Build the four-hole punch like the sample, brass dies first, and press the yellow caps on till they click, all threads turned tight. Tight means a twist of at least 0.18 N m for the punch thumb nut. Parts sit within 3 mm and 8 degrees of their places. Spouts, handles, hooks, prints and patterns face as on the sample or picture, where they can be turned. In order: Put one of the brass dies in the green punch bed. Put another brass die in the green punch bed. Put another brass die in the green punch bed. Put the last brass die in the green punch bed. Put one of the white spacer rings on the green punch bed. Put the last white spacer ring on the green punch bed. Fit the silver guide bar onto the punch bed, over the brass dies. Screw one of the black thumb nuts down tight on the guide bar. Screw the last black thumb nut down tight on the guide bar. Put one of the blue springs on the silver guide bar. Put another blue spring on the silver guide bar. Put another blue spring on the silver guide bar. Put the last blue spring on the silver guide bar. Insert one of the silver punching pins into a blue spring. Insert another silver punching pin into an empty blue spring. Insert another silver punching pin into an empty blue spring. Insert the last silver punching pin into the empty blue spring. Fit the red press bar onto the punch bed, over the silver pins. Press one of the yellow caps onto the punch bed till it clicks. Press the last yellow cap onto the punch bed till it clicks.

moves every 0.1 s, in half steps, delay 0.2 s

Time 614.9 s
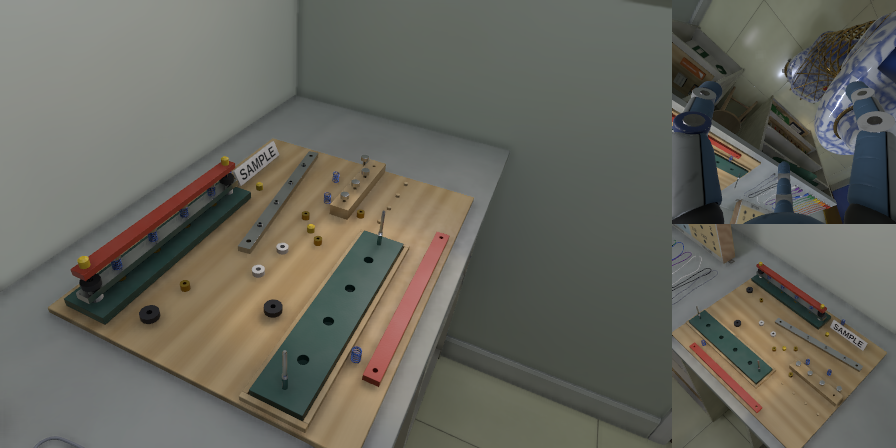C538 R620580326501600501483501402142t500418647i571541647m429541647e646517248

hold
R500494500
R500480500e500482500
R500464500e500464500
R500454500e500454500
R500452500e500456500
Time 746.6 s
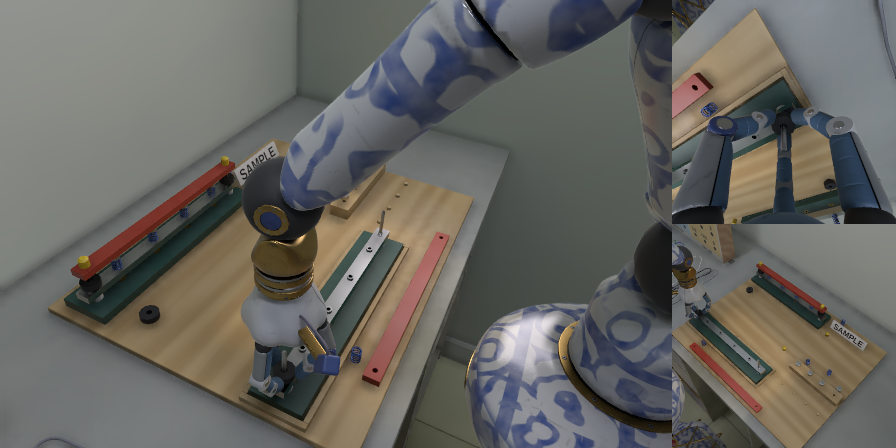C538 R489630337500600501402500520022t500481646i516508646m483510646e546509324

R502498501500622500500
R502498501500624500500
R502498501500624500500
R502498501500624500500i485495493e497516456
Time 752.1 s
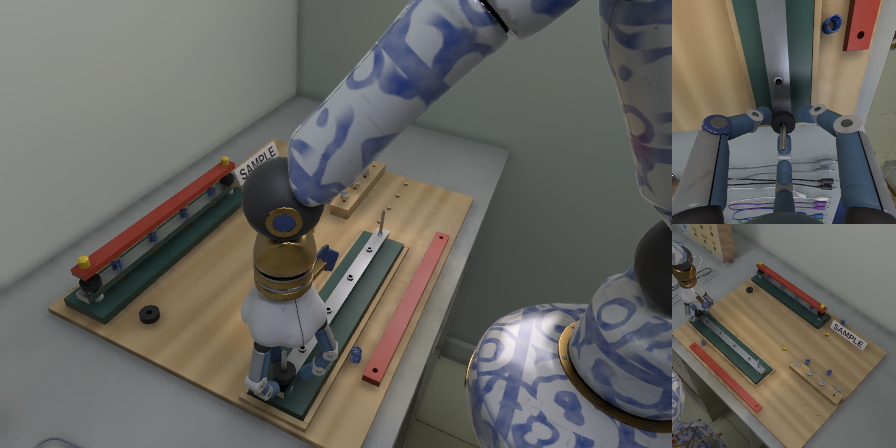C538 R490630336500600500567500425034t500475647i522512646m478513647e547508342

R500500500498472499500
hold
hold
R502500501500504500500t500503500i498499500m502498500
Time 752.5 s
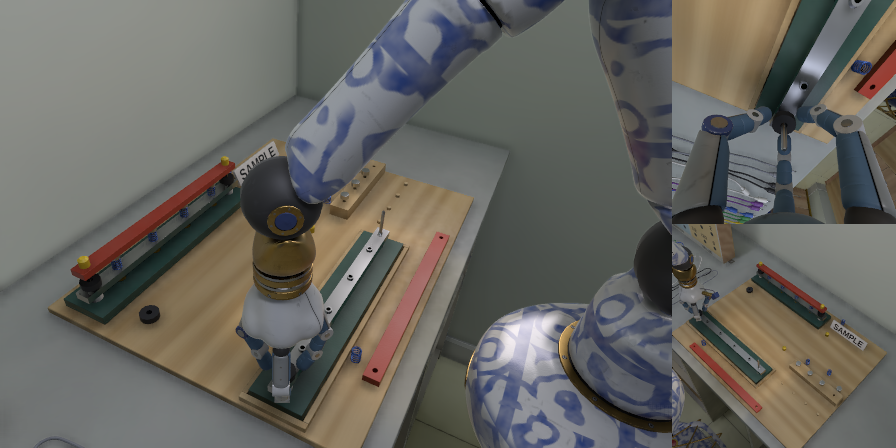C538 R489630336500600499587499451034t500475647i522512646m478513647e546509345

R501500503500512500500t500505500i496498500m504497500
R501498503500534500500t500505500
R500498500500558500500t500505500i496498500m504497500
R500500500500588500500t500500499i496498501m501500500
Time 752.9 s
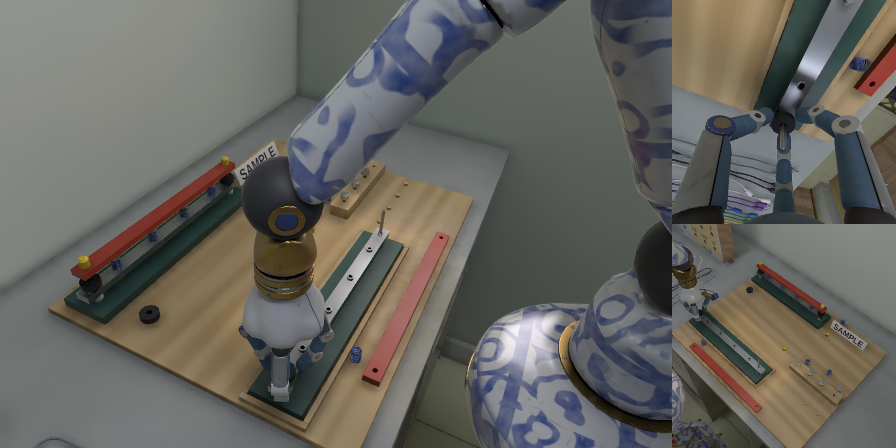C538 R490630336500600499581499442027t500479647i519511646m481511647e547509344

R500500500500610500500
R502500501500620500500t500503499i499500499m502498499e501498464
R500500500500622500500t500507498i495497496m508495496
R500500500501624498500t500511497i490494494m513491494
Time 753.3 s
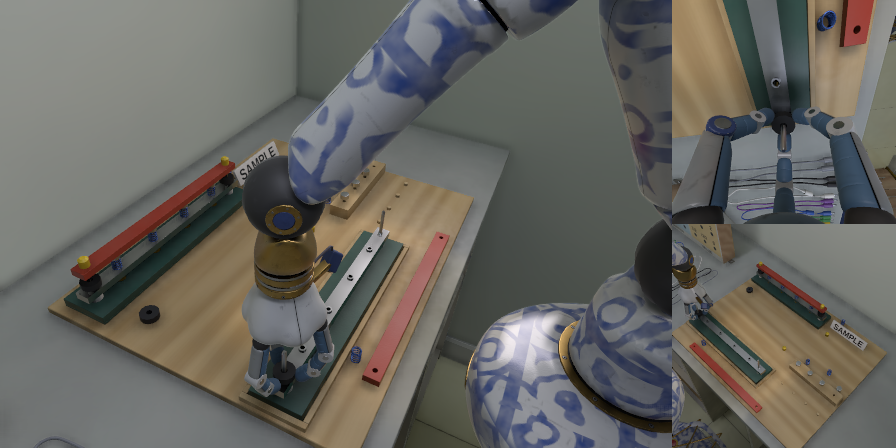C538 R490630337500600499522499402025t500479646i517510647m482511647e547508339

R500500500501624498500t500512495i487493493m515490492
R501500498500624500500
R501498498500624500500m513491493
R501498498500624500500e499502463
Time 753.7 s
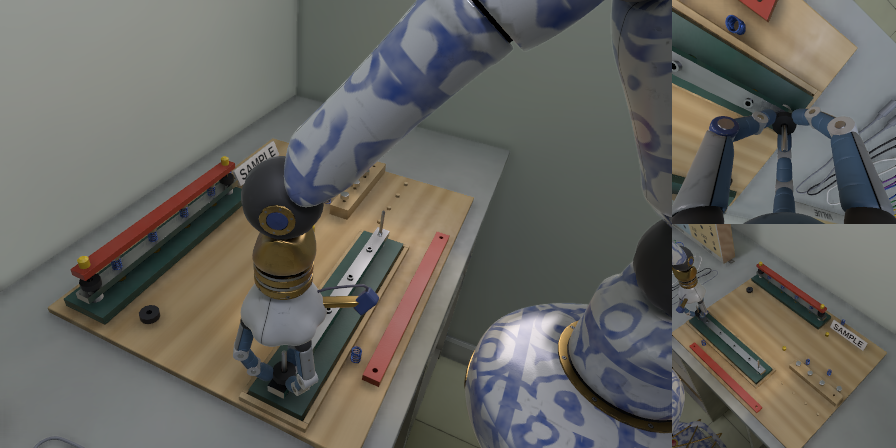C538 R490630337500600500438500421022t500481646i516509646m483510646e546508332

R500500500500624500500
R500498500500624500500
R500498500500624500500
R501500498500622500500
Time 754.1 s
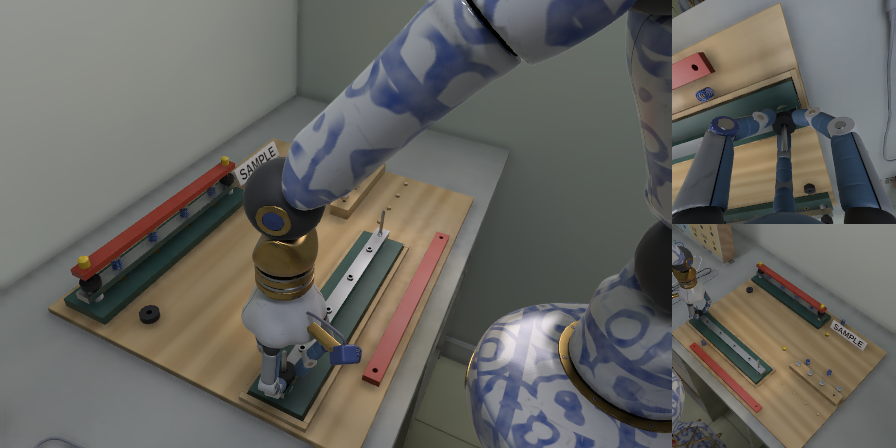C538 R490630337500600500400500498022t500481646i516510646m483510646e546509325

R500498500500624500500e500510461
R500498500500624500500
R500500500500624500500
R500498500500624500500
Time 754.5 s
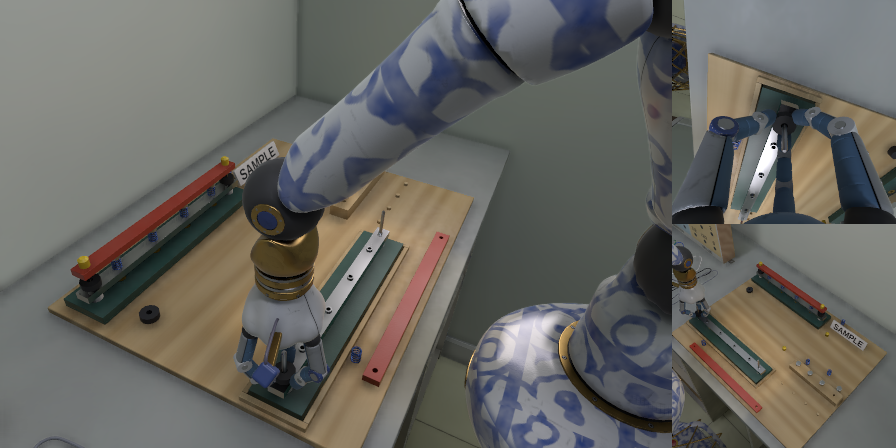C538 R490630337500600501435499576022t500481646i516510646m483510646e546511318

R500498500500624500500
R501500498500624500500e496516455
R502500501500624500500
R501498498500622500500
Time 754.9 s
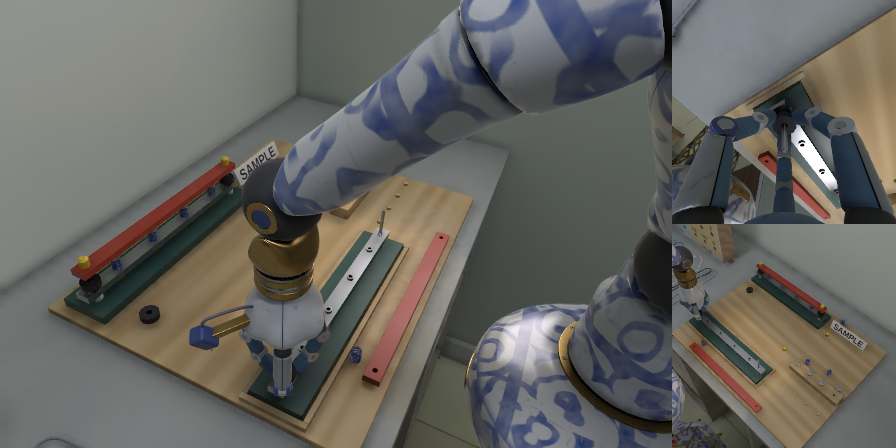C538 R490630337500600501519499598022t500481646i516510646m483510646e545513310

R502498501500622500500e498526454
R502500501500624500500
R500500500501624498500
R500500500501624498500
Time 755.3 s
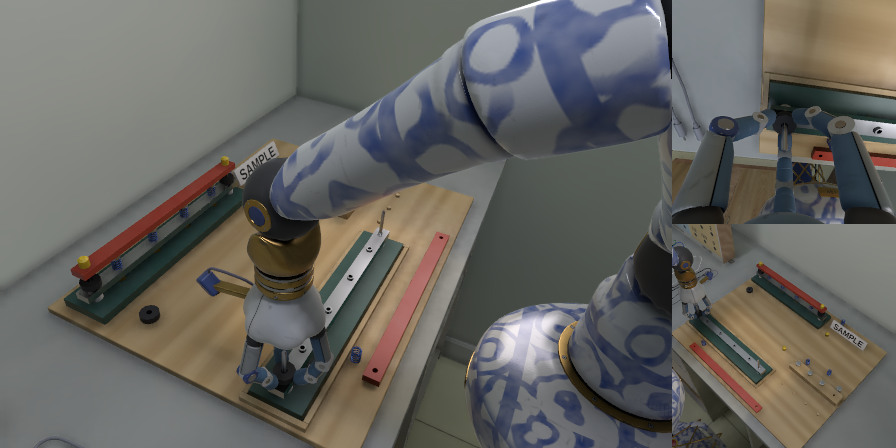C538 R490630337500600501588500548022t500481646i517509646m485511646e545518301

R500498500500616500500t500508497i489498495m506491496
R501498498500574500500i488501496m504488496
R501498498500528500500t500508497i485502495m505486495
R503500499500506500500t500509496i483502494m506486494
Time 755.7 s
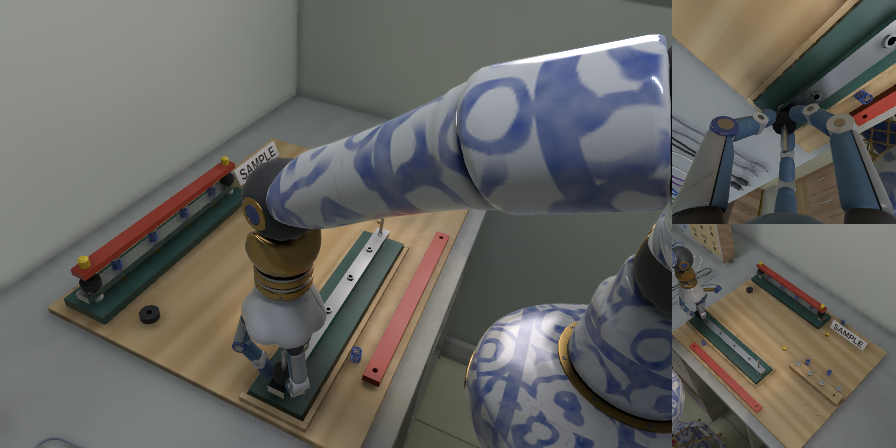C538 R489630338500600501597500475022t500481646i519504645m486513646e544524294

R500500500500500500500t500510495i481502493m507485493
Ri481503493
Rm507484494
Ri482503493
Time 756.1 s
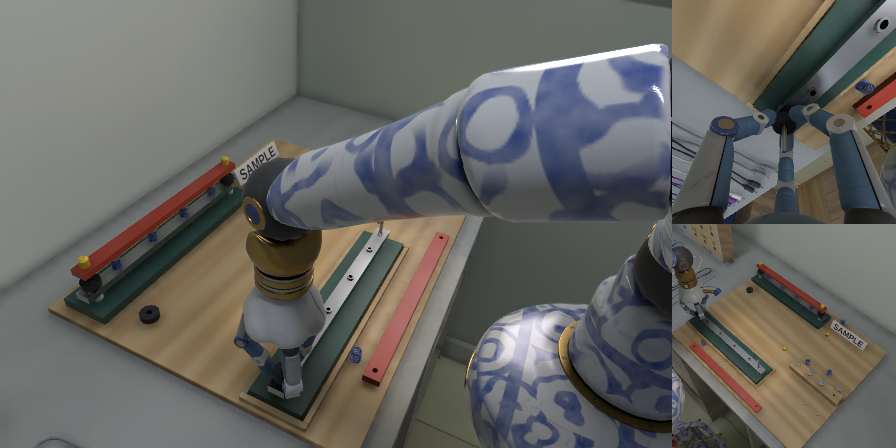C538 R489630338500600501596501473021t500482646i518505645m485512646e544524294

hold
Rt501512495i479502491m510482491
R501498498500510500500t501519490i470496484m520477484
R501498496500522500500t501523487i466493479m525475479
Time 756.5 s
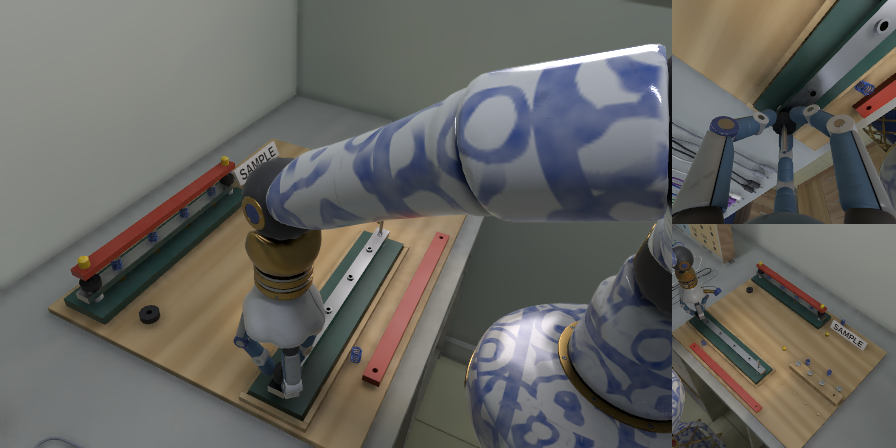C538 R489630338500600501596500473021t500482646i518506645m485512646e544524294

R501498496500528500500t501523487i466494479m525475478
R501498496500530500500t501523487m525474478
R501498496500532500500t501523487i466495479
R501498496500530500500t501523487i465496479m524474478
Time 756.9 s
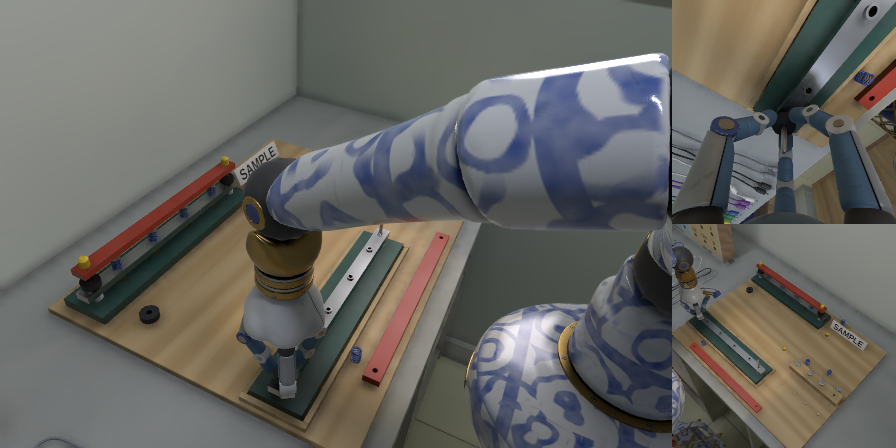C538 R490630338500600501590501456020t500483646i517505645m485511646e544525292

R500498496500520500500
hold
hold
R500500500t501523487i464498479m524472478
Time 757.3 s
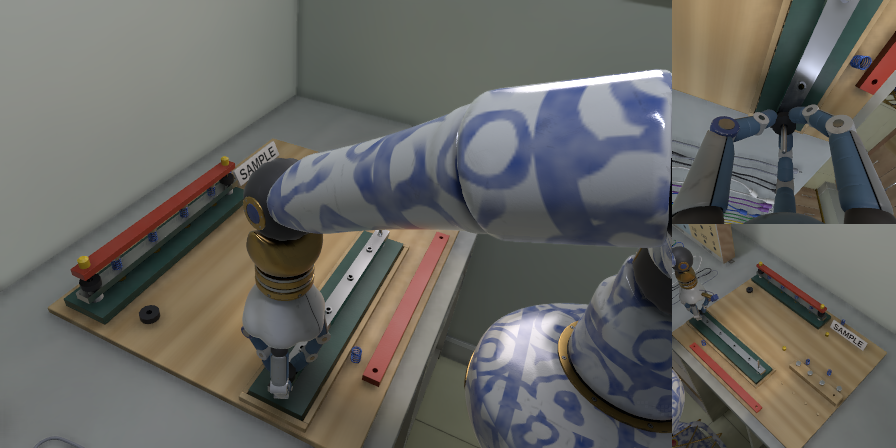C538 R490630338500600502583501444020t500482646i517505645m485511646e543526291

hold
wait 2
R500500500500500500500
Rt501523487i464499479m523472478
hold
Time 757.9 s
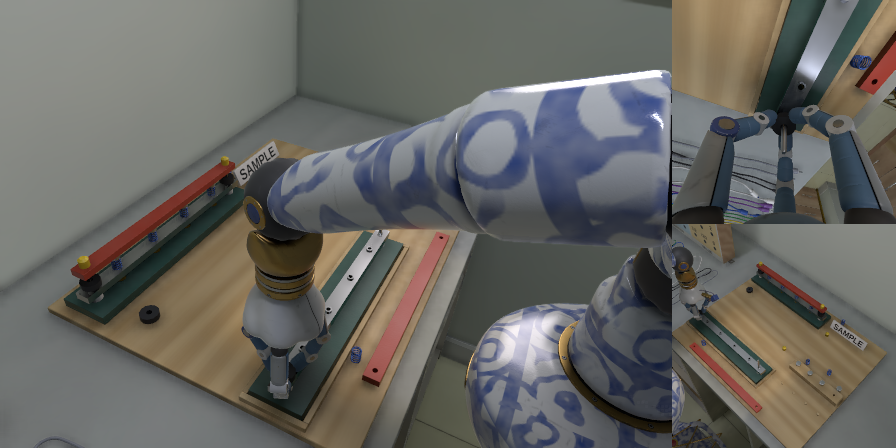C538 R490630338499600502583501444020t500483646i516506645m485511646e543526291

hold
hold
R500498496500500500500t501512494i481495490m515485490
R500496494500498500500t500499500i500499500m501500500
R500496496500496500500i500501500m499500500
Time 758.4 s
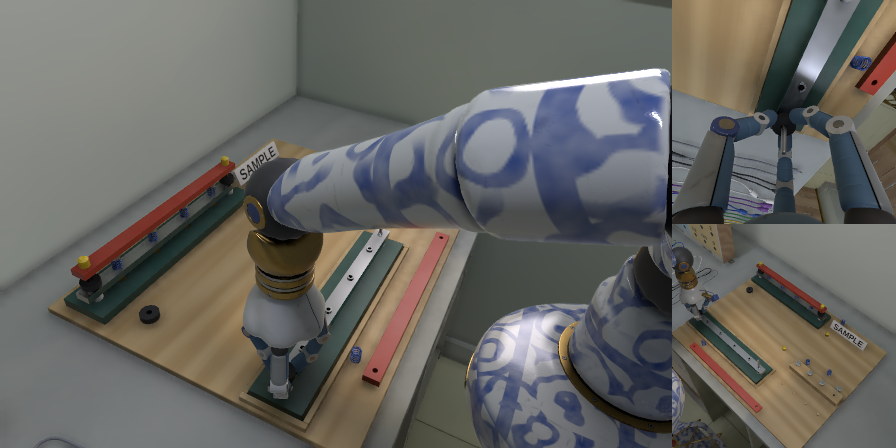C538 R490630338499600501583501444020t500483646i516506645m484511646e543526291

R499496497500488500500t500499500i500502500m498501500
R501494498501466498500t500500499i499503499m497501500
R501490498500442500500t500499499i500503499m497501500
R501486498500416500500t500498499i501503499m497501500
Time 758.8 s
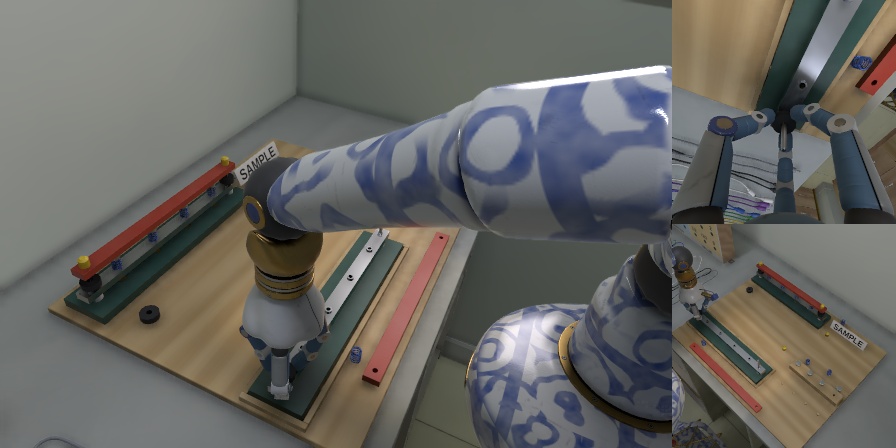C538 R489629337500600501587501450025t500479646i520506646m483512646e544525292

R500484500500398500500t500498499m498501500
R499484502500390500500t500498500
R499482502500388500500t500498501i501502501m498500500
R501482503500388500500i501502501
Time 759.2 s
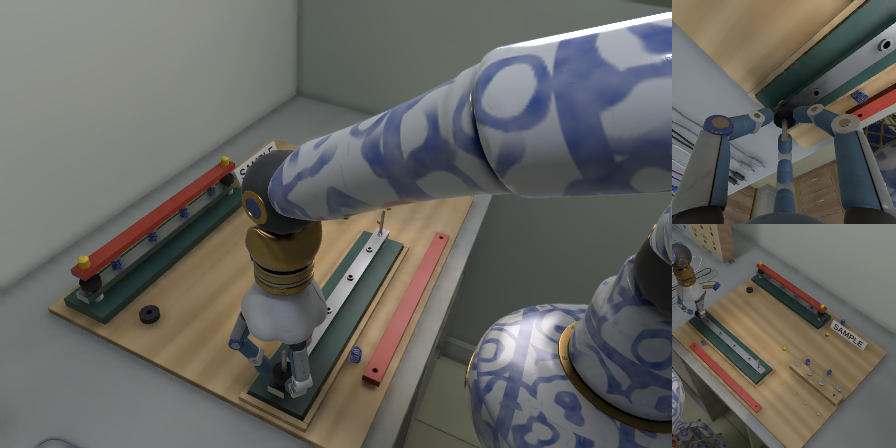C538 R490627337500600501599500510030t500477645i521510645m480513646e546518299

R502482501500388500500t500499501i501502501e514474537
R500482500500390500500e512476535
R500482500500388500500e512476537
R499482502500388500500e513478539
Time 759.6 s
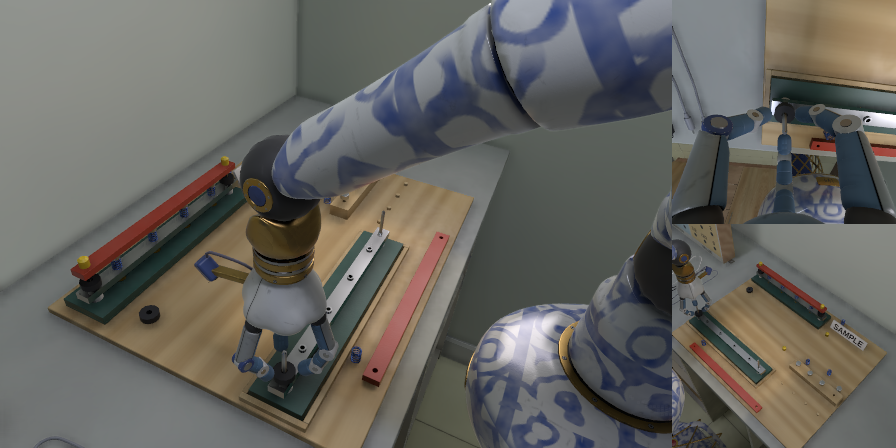C538 R490623337500600501561499579033t500475647i522511646m479513646e549512307

R500484500500390500500i500501500e514482537
R500484500500388500500e512482535
R500482500498388499500e511484534
R502482501498388499500e511486532
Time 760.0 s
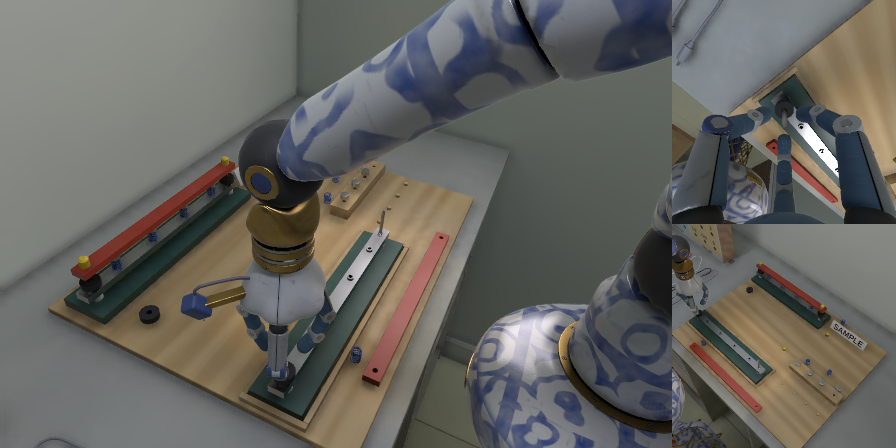C538 R489620337500600501486499599034t500475647i522512646m478513646e552508315

R502484501500396500500
R500490500500432500500
hold
hold
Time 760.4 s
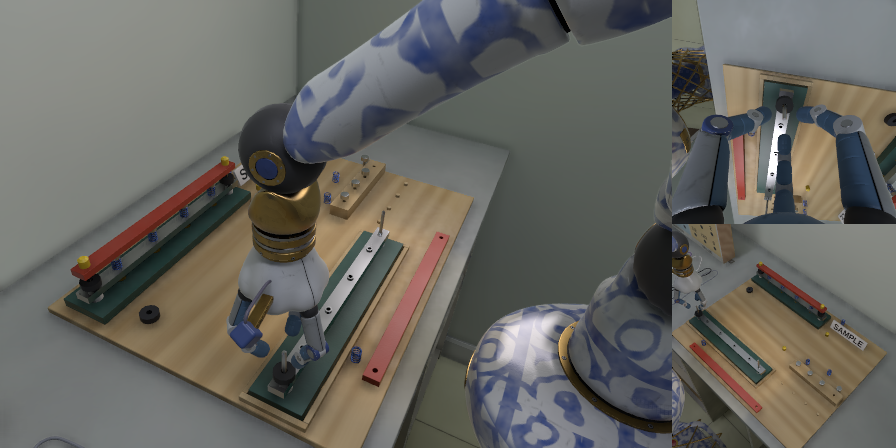C538 R490616337500600501422499562034t500475647i522513646m478513646e554505321

hold
R483492511500494500500t500499500i501500500m499500500
R461488524500486500500
R434496539500474500500
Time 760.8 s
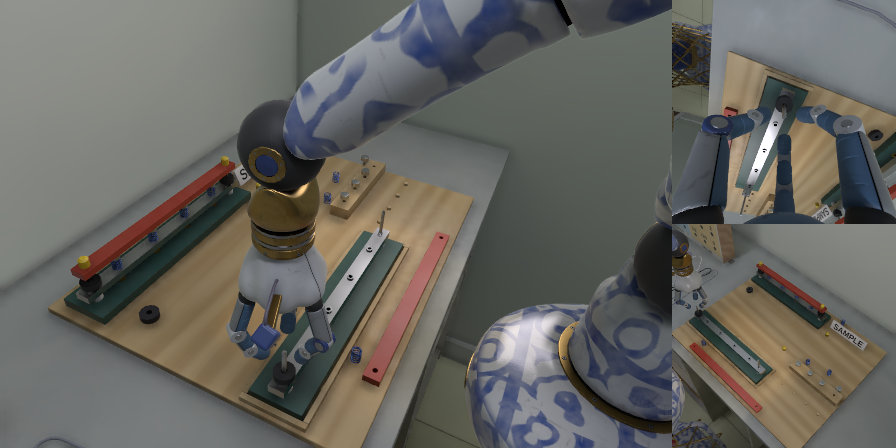C538 R489616337500600501419500558034t500475647i522513646m478513646e553506321

R414506551500464500500
R406516556499456502500
R405520558499454502500
R405524558499456502500
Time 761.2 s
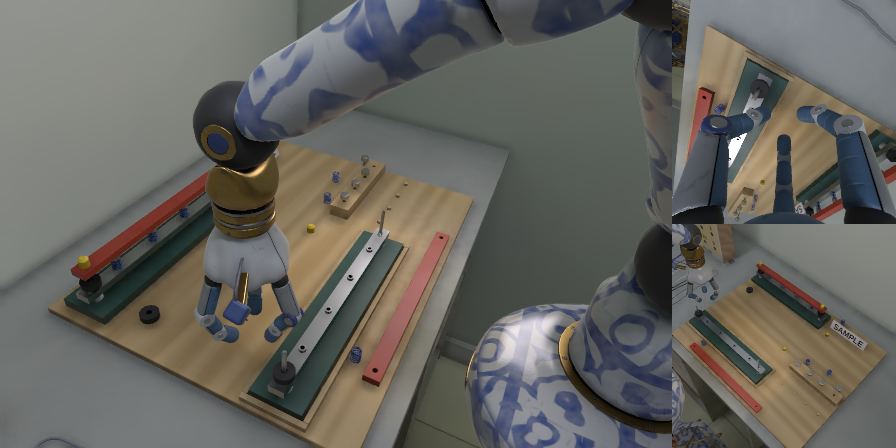C538 R475616345501600501408501540035t500474647i522513646m478513646e540514325

R403526557499456502500
R408530555499456502500
R416530551501458503500
R429530541501466503500
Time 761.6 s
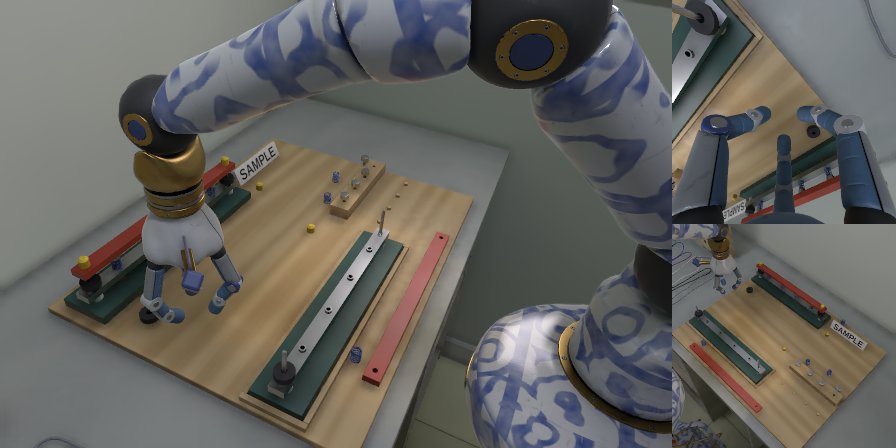C538 R455621357501600500400501509036t500474647i522513646m478513646e524529335

R442528534501472503500
R464526522499484502500
R481520512499492502500
R490510503
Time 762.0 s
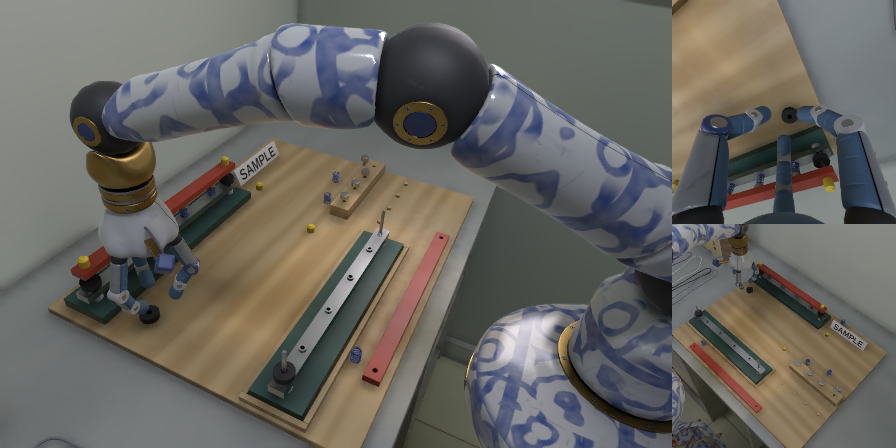C538 R441628365501600500401501486036t500474647i522513646m478513646e516545343

R496504500501500503500
hold
hold
hold
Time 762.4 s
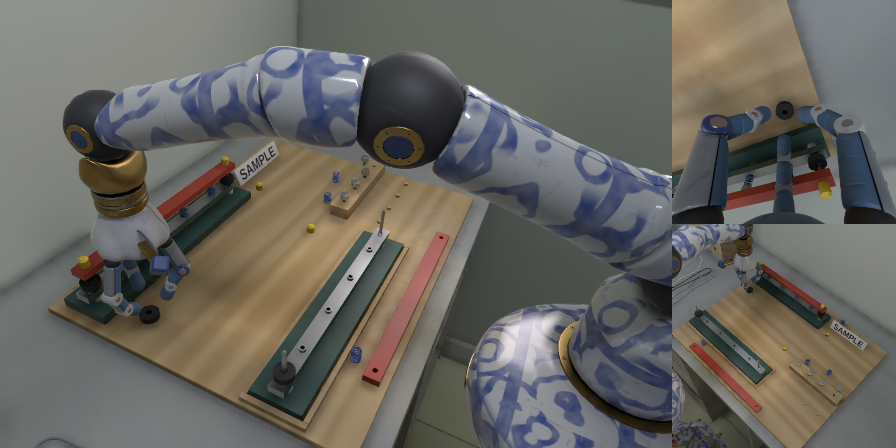C538 R439630366500600500401501484036t500474647i522513646m478513646e515546343

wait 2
R497510501
R495524502
R495538502
R497542501
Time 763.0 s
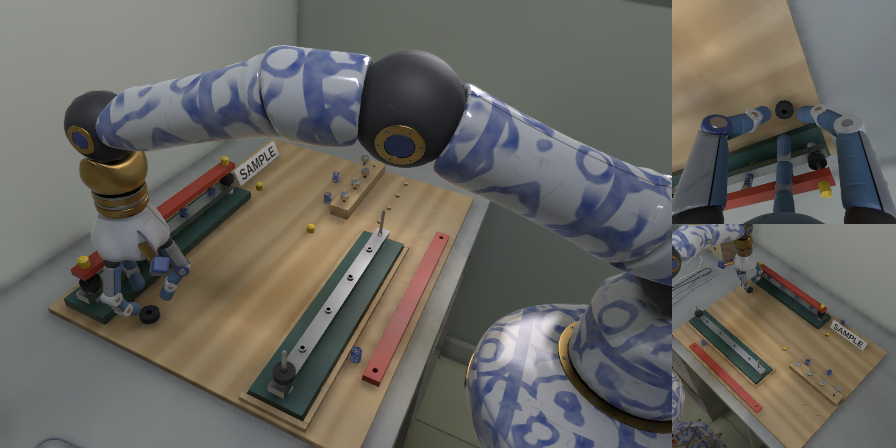C538 R439631366500600501401500484036t500474647i522513646m478513646e514548344

R500534500
R502524501
R500512500
hold
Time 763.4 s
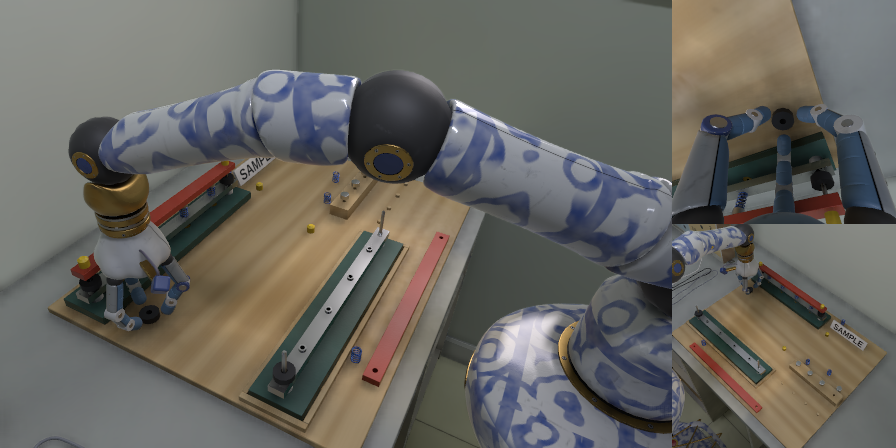C538 R439639366500600500401500484036t500474647i522513646m478513646e513551344

hold
hold
Rt500505500i496498500m504498500
hold
Rt500505500m504498500
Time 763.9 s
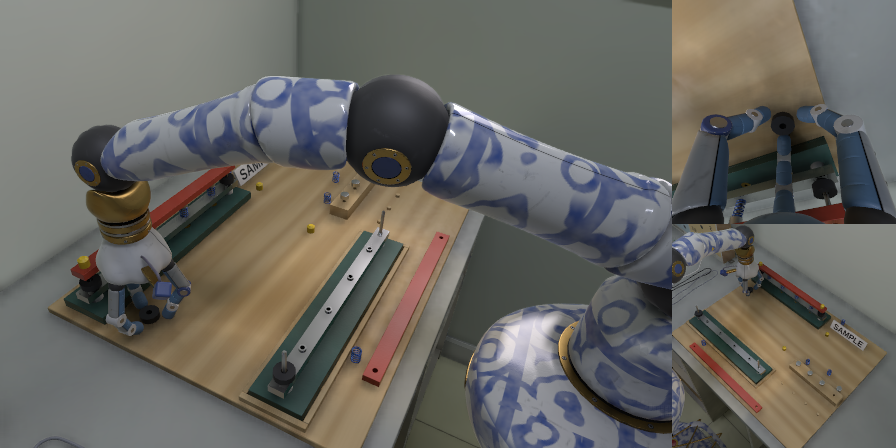C538 R438640366500600500401500484034t500475647i522512646m478513646e513552344

Rt500505500i496498500m504498500
Rt500505500i496498500m504498500
Rt500500499i496498500m499500500
Rt500503498i498499498m503497498
